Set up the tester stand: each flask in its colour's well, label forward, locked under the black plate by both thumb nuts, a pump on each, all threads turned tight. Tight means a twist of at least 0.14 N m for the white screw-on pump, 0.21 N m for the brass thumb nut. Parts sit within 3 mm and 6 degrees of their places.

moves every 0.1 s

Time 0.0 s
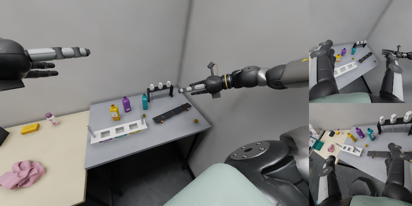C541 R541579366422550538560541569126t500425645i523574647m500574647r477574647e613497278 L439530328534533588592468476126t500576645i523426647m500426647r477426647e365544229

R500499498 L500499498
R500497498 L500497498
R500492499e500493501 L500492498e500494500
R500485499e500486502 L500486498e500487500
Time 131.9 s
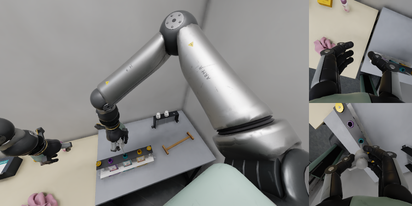C541 R457633327500600500516500599030t500478645i523515645m500525647r477516646e517515335 L389636315483594530585498552035t500528644i523475647m500475646r477475646e370533235

Rm500489497
R501503500
R501513501m500490497e497516507
R501523501500499500500i500501500m500491498e495526510
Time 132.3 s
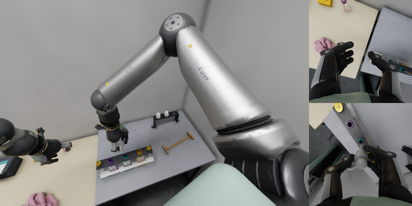C541 R457636327500600500516500599030t500477645i523516646m500525647r477516646e516518336 L389636315483594531585498552035t500528644i523475647m500475646r477475646e370533235

R502530500500498500500t500505498
R501529499501498500500r500501500
R501523497501498500500m500490498
R501515497501498500500t500506498
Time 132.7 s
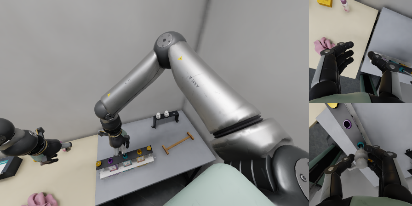C541 R457648327501600501514499599030t500477645i523517646m500525647r477517646e512527338 L389636315483594530585498552035t500528644i523475647m500475646r477475646e370533234

R501506498t500508498i500499500m500489497r500499500
Rt500509498i500498500r500498500
hold
Rt500508498
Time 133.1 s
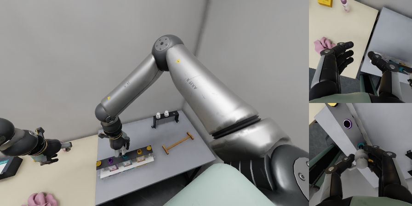C541 R457650327501600501513499599030t500478645i523515646m500525647r477516646e511528338 L389636315483594531585498553035t500528644i523475647m500475646r477475646e370533235

Rt500506498i500500499m500490497
Rt500504499i500501500m500491498r500501500
Rt500503499i500502500m500492498r500502500
hold
R501504500
R501514501501500499500t500506498m500490497
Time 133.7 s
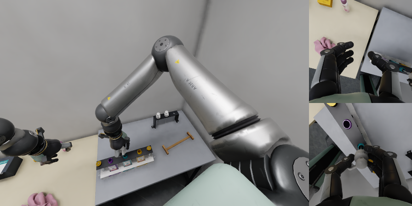C541 R457650327501600501513499599031t500477645i523517646m500525647r477517646e511529338 L389636315483594531585498552035t500528644i523475647m500475646r477475646e370533235

R500523500t500507498i500499500m500489497r500499500
R500526500t500508498r500498500e493528504
R501522500e500528507
R502516500
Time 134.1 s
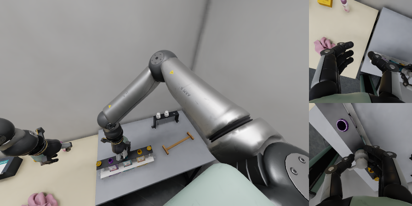C541 R457662327502600502513498599030t500477645i523516646m500525647r477516646e509539340 L389636315483594531585498552035t500528644i523475647m500475646r477475646e370533235

R502511499t500507498m500490498
R502508498t500506498m500491498r500501500
R502506499t500505498i500501500
Rt500505499m500491498
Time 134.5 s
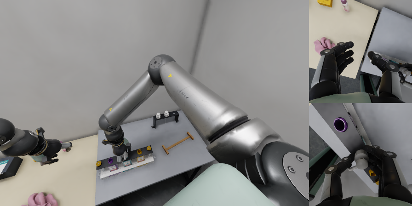C541 R457665327502600502513498599030t500477645i523516646m500525647r477516646e508542340 L389636315483594531585498552035t500528644i523475647m500475646r477475646e370533235

R501501500500501500500t500504499r500501500
Rt500506498m500489497r500499500
Rt500507498i500499500
Rt500508498
hold
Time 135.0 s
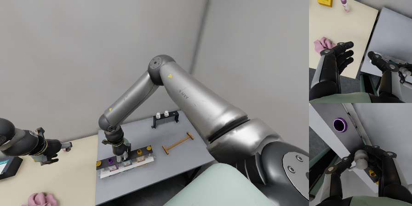C541 R457665327502600502513498599030t500477645i523516646m500525647r477516646e508542340 L389636315483594531585498552035t500528644i523475647m500475646r477475646e370533235

R501500500500510501500
R500500500500531501500
R500501501500547501500m500490498
R501501501500553501500t500507498m500490498
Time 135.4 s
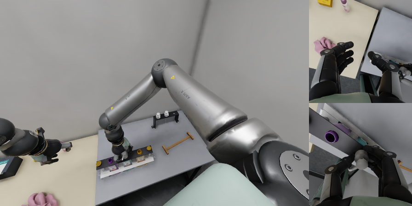C541 R457665328501600501560498580030t500478645i523516646m500525647r477516646e511546342 L389636315483594531585498552035t500528644i523475647m500475646r477475646e370533235

R501500501500554501500t500506499m500491498
R501500502500554501500
R501500501500555500500t500505499i500501500
R502500501500555500500r500501500e507515504
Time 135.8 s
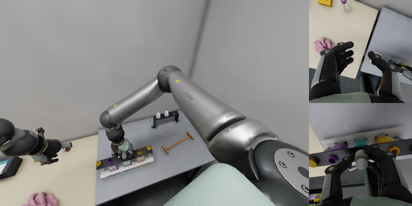C541 R457665328501600500597499523030t500478645i523516646m500525647r477516646e515553345 L389636315483594531585498552035t500528644i523475647m500475646r477475646e370533235

R502501501500555500500t500504499m500491498
R502500501500554500500t500503499i500501500m500492498r500502500
R502500501500555500500
R503500501500555500500
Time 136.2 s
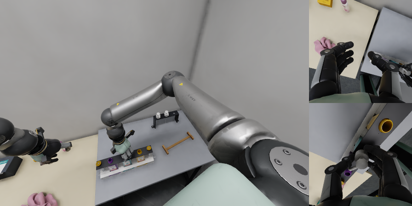C541 R457665329500600499577499437030t500478645i523517646m500526647r477518646e519559346 L389635315483594531585498552035t500528644i523475647m500475646r477475646e370533235

R503500500501554500500t500505498m500489497r500499500e506511501
R502500500501554500500t500506498i500499500m500488497
R502500500500554500500t500507498r500498500
R502500499500553500500t500507498i500498500m500488497e502506500
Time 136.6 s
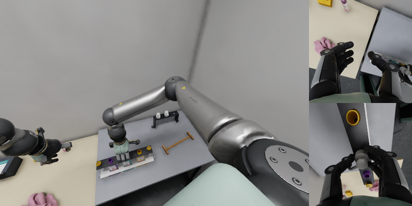C541 R458665329499600499507499400030t500478645i523516646m500525647r477516646e523565347 L389636315483594531585498552035t500528644i523475647m500475646r477475646e370533235

R502500499500554500500m500489498e500501500
R502500499500553500500e498503499
R502500499500553499500e497500499
R501500498500554499500t500505499i500501500m500490498
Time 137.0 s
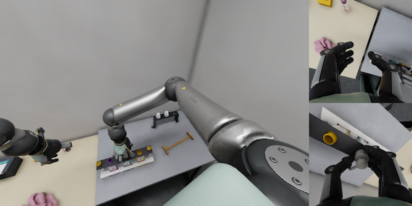C541 R458666328500600500433500426030t500478645i523515646m500526647r477516646e523565346 L389636315483594531585498552035t500528644i523475647m500475646r477475646e370533235

R501499498501554500500t500504499r500501500e497501499
R501499499501554500500i500502500m500491498e497501499
R501500499500553500500t500504499e496500499
R500500499500553500500t500503499e496499499
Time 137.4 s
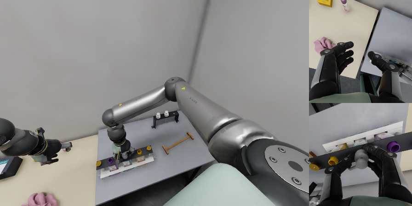C541 R458665328500600500400500498030t500477645i523517646m500525647r477517646e522565346 L389636315483594530585498552035t500528644i523475647m500475646r477475646e370533235

R500499499500553500500t500502499m500495499e496498499
R500499499500553500500t500501500i500499500m500499500e496498499
R500500499500544500500t500501500i500499500m500501500
R501500499500522500500t500500499i500501500m500502500r500501500
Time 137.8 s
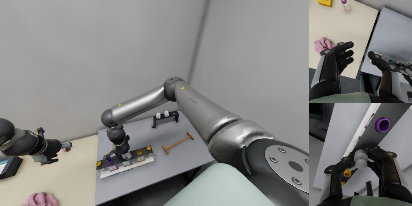C541 R458666327500600500421500561032t500476646i523517646m500526647r477517646e522565346 L389636315483594530585498552035t500528644i523475647m500475646r477475646e370533235

Rt500499500m500502500r500502500
Ri500502500m500502500
Rt500495500i500505500m500504500r500505500
Rt500492500i500511501m500506500r500510501
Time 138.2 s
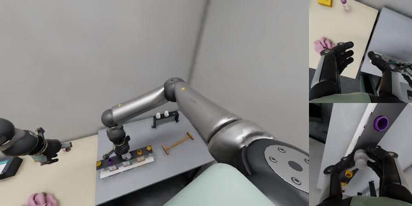C541 R458666327500600500422500563038t500474645i523520646m500529648r477521646e522566346 L389636315483594530585498552035t500528644i523475647m500475646r477475646e370533235

R501495500t500493500r500510501
R501481500i500508500m500502499e498485501
R501471499500495500500t500499500i500504500m500499499r500504500e498472502
R501475499500478500500m500498499e496472501
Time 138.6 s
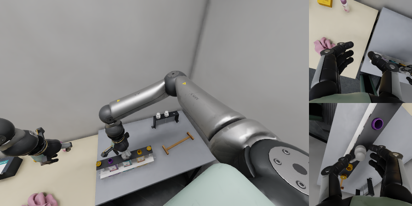C541 R457659327500600500420500560046t500468645i523529646m500532647r477529647e522559346 L389636315483594531585498552035t500528644i523475647m500475646r477475646e370533234

R502484499500462500500m500498500e497479501
R501491500500452500500e497483500
R501498500500448500500e495489498
R501500500500446500500
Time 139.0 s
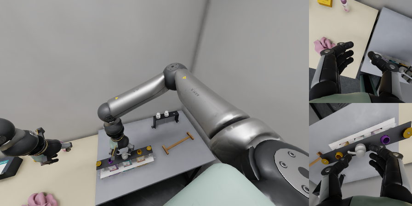C541 R457655327500600501401500487044t500468645i523529646m500530647r477530647e521552346 L389636315483594530585498552035t500528644i523475647m500475646r477475646e370533235

R501499500500447500500e494487497
R501499499499446500500e496491498
R501499499499446500500
R502499500500446501500
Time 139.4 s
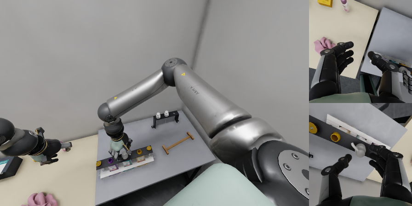C541 R458654327500600500441500419044t500468645i523529646m500530647r477530647e519547346 L389636315483594531585498552035t500528644i523475647m500475646r477475646e370533234

R501499500500446501500
R501499500500446500500e493486496
R501499500500445500500
R501499499500445500500
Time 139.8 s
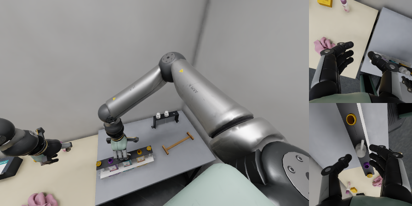C541 R458655328500600500519500402044t500468645i523529646m500530647r477530647e517541344 L389636315483594530585498552035t500528644i523475647m500475646r477475646e370533235

R501500499500445501500e492487494
R501499499499445501500
R501499499500446500500
R501499500500446500500
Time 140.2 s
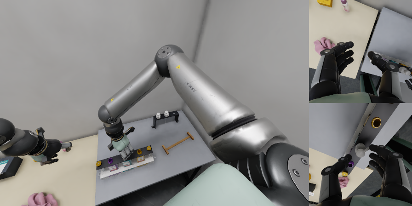C541 R457655327500600500585500447044t500468645i523529646m500530647r477530647e513535341 L389636315483594530585498552035t500528644i523475647m500475646r477475646e370533235

R501499500500446500500e498500499
R502499500500446501500e502505502
R502500500499446501500e500504501
R501499500500446500500e497501499
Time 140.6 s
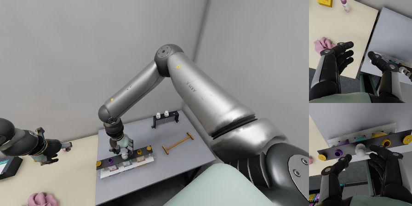C541 R457655328500600500596500527044t500468645i523529646m500530647r477530647e513535341 L389636315483594531585498552035t500528644i523475647m500475646r477475646e370533234

R501500499500447500500e497501499
R501499499500448500500e498500499
R501502500500453501500e499503500
R502513499500464501500e499515503
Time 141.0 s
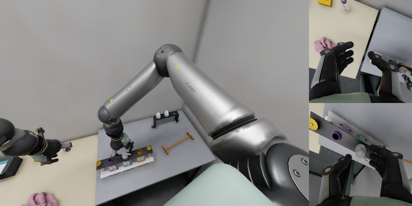C541 R457656328500600500554500584044t500468645i523529646m500530647r477530647e513535341 L389636315483594531585498552035t500528644i523475647m500475646r477475646e370533235

R502522499500477500500t500503500i500498501m500497500r500497500e499525505
R502524500500490500500t500506500i500495501m500494500r500494500
R501520500i500491500r500495500
R501510499t500506500i500494500m500495500r500495500
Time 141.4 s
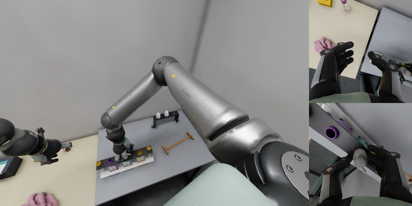C541 R457665328501600500542500591034t500473645i523524647m500525647r477525647e511544342 L389636315483594530585498552035t500528644i523475647m500475646r477475646e370533234

R501501499500500500500t500506500i500494500m500495500r500495500
Rt500502500i500499500m500499500r500499500
Rt500509497i500496499m500495499r500497499
R501500500500507500500t500517494i500492497m500491497r500493498
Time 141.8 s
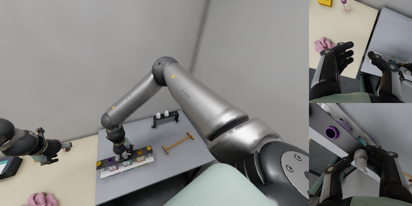C541 R457665328501600500542500591031t500476645i523521647m500524647r477522647e511544342 L389636315483594531585498552035t500528644i523475647m500475646r477475646e370533235

R501500499500528500500t500518492i500491496m500489496r500492497
R501499499500546500500t500517494i500492498m500487496r500492498
R501499500501554500500t500513495i500496499m500485496r500496499
R500499500501556500500t500510497i500499501m500483496
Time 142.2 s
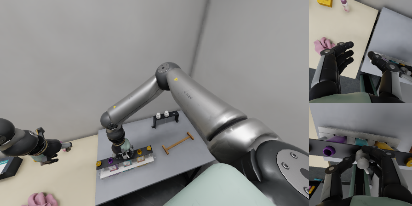C541 R457666328501600500590499543028t500481644i523511644m500527647r477515644e514550344 L389636315483594530585498552035t500528644i523475647m500475646r477475646e370533234

R501499500500555500500t500509497m500487497r500499500
R501499500500555500500t500507498i500502501m500488498r500500501
R501499500500556500500t500506498i500502501m500489498r500501501e505512502
R501499500500555500500t500505499i500503501m500490498r500502501
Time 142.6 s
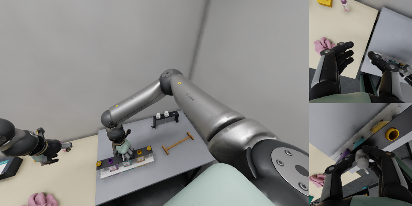C541 R457666328501600499596499472029t500480644i523513645m500527647r477516645e518557345 L389636315483594530585498552035t500528644i523475647m500475646r477475646e370533234

R501499500501555500500t500504499i500503501r500502500
R502500500501555500500t500502499m500491498r500503500
R502499500500555500500t500502499i500503500m500492498
R502499500500555500500
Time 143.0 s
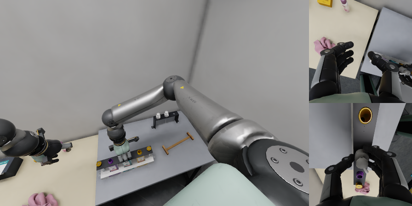C541 R457666328500600499534499406030t500478645i523516646m500526647r477518645e521563346 L389637315483594530585498552035t500528644i523475647m500475646r477475646e370533235

R502499500500556500500t500504499i500501500m500490497
R501499499501555500500t500507498i500498500m500489497r500499500e500503500
R501499499501554499500t500510497i500497499m500488497r500497499e498498500
R501499499500555500500e499500500
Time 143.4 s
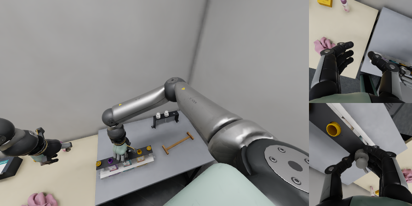C541 R458666328500600500454500411029t500478645i523515645m500525647r477517645e522565346 L389636315483594530585498553035t500528644i523475647m500475646r477475646e370533235

R501499499500556500500t500509497m500488497e500500500
R501499499500555500500t500508497m500489497r500499500e499498500
R501499499500555500500t500507498m500489498r500500501e496499499
R501499499500556500500i500500501r500501501e498503499
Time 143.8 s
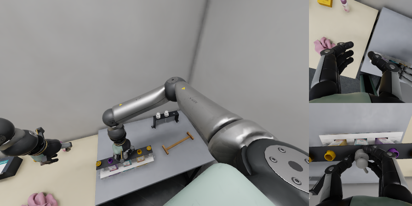C541 R458666328500600500403500475029t500479645i523514645m500525647r477516645e522565346 L389636315483594531585498552035t500528644i523475647m500475646r477475646e370533235

R500499499501555500500t500506499e497499499
R500499500501556500500t500504499m500493498
R501499500500555500500t500501500i500500499m500499500e496500499
R501500500500548500500t500501499m500501500e498496500
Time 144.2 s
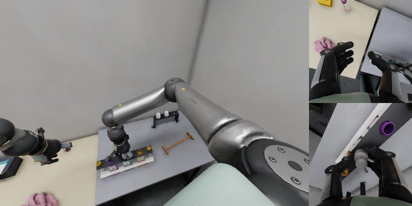C541 R458666328500600500416500554031t500477646i523514645m500525647r477517645e522566346 L389636315483594530585498552035t500528644i523475647m500475646r477475646e370533235

R501500500500527500500t500500499i500501499m500502500
R501499500500509500500t500500499i500502500r500501500
Rm500502500r500502500
R501499499t500497500i500504501m500504500r500505500
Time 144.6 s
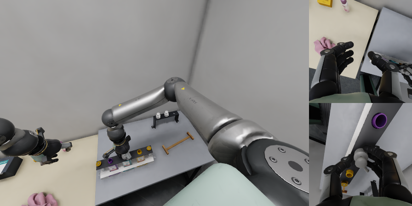C541 R458666328500600500425500566034t500476645i523515645m500527647r477517646e522565346 L389636315483594530585498552035t500528644i523475647m500475646r477475646e370533235

Rt500493499i500511501m500507499r500510500
R501496499t500491499i500513501r500510500
R501484499t500494500m500502499r500508501
R501474499500496500500t500497500i500506501m500499500r500505501e500478502
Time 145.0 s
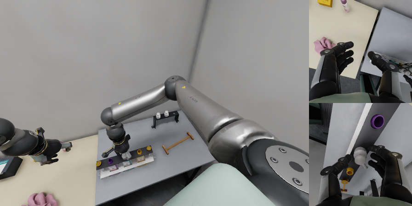C541 R458661328500600501425499566047t500468645i523528646m500533646r477528646e522564346 L389636315483594530585498552035t500528644i523475647m500475646r477475646e370533234

R502474499500482500500m500498500e495468501
R502482500500467500500m500498500
R500491500500456500500i500501500m500498500
R501497500500451500500
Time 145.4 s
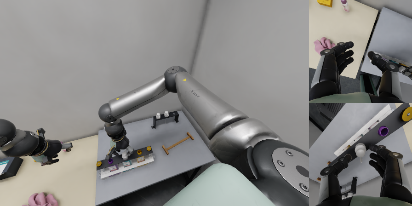C541 R458656328500600501402500518045t500468645i523530647m500531647r477530647e521554347 L389637315483594531585498552035t500528644i523475647m500475646r477475646e370534235

R501499500499448500500e495487498
R501500499499449500500
R501499499500448500500
R501498499500448501500
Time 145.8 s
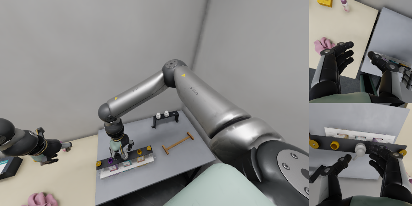C541 R458655328500600500418500443045t500468645i523530646m500530647r477530647e520548346 L389636315483594530585498552035t500528644i523475647m500475646r477475646e370533234

R501499499500449501500
R501499500500448500500
R501500500500447500500
R500499501500449500500
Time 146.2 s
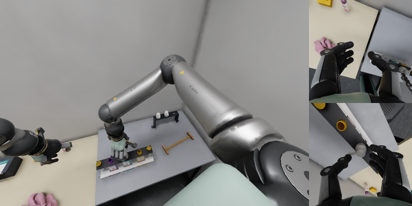C541 R457655328500600500482500402045t500468645i523530646m500530647r477530647e518544345 L389636315483594530585498553035t500528644i523475647m500475646r477475646e370533235

R501499499500449500500e492487495
R501499500500449501500
R501499499500450501500
R501502499500454500500e489490493
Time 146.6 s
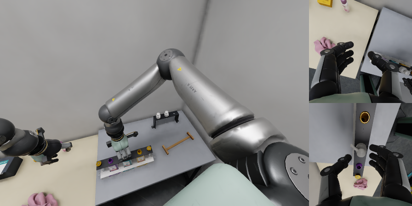C541 R457655328500600500555500416045t500468645i523530646m500530647r477530647e515538343 L389636315483594530585498552035t500528644i523475647m500475646r477475646e370533235

R501513500500467500500
R501522500500479500500t500502500i500498500m500498500r500498500e492515499
R502524499500491500500t500505500i500495500m500494500r500495500e496522502
R502520499t500508500i500491500m500491500r500491500e499522503
